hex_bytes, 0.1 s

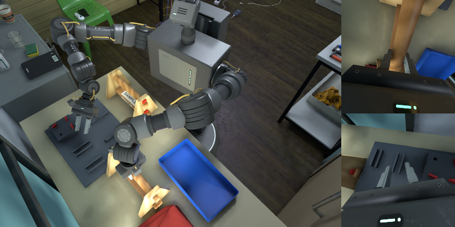R -417 971 572, -24 69 -68, -93 3 35, 38. L -152 961 357, 0 100 0, 73 -1 68, 32. Base. Camera 1880, 0 83 56, 100 0 0

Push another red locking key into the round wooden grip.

7F38757F077979289AA8B800800800800800800CAC800800800
